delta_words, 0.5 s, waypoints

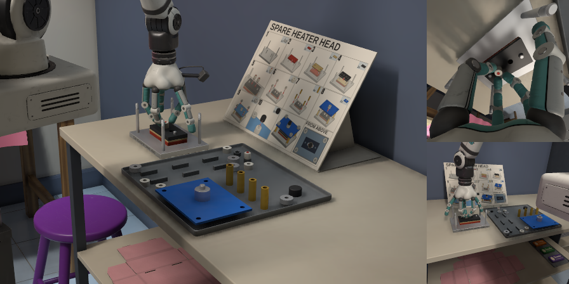R -117 588 1697, 0 100 0, -87 0 -49, 19, tips 0 -18 145, 89 -29 146, 11 14 146, -9 13 146, -89 -29 145. Base. Camera 645, 0 36 93, 100 -1 0

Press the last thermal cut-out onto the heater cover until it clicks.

R right 14 up 61 near 11 cw 8 open 2t500499501i523493485m500501501r498502501l479493486 B500500500
